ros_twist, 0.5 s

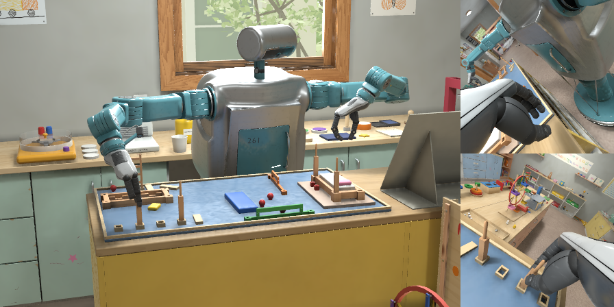R 612 -580 83, 2 26 -97, 99 -12 -1, 1, tips 15 34 124, 16 56 125, 6 43 71. L 338 224 121, 0 0 -100, 23 97 0, 22, tips 15 -28 124, 23 -65 125, 6 -65 125. Base. Camera 2159 -974 591, -89 38 -24, 39 92 -1

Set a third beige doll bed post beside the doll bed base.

right_twist: {linear: {x: 0.040, y: 0.049, z: 0.057}, angular: {x: 0.00, y: 0.00, z: 0.00}}
right_gripper: {position: 0.000}
right_thumb: {thumb_x: 0.000, thumb_y: 0.000, thumb_z: 0.000}
right_index: {index_x: 0.000, index_y: 0.000, index_z: 0.000}
right_middle: {middle_x: 0.000, middle_y: 0.001, middle_z: -0.010}
left_twist: {linear: {x: 0.000, y: 0.000, z: 0.000}, angular: {x: 0.00, y: 0.00, z: 0.00}}
left_gripper: {position: 0.022}
left_thumb: {thumb_x: 0.000, thumb_y: 0.000, thumb_z: 0.000}
left_index: {index_x: 0.000, index_y: 0.000, index_z: 0.000}
left_middle: {middle_x: 0.000, middle_y: 0.000, middle_z: 0.000}
cmd_vel: {linear: {x: 0.000, y: 0.000}, angular: {z: 0.000}}
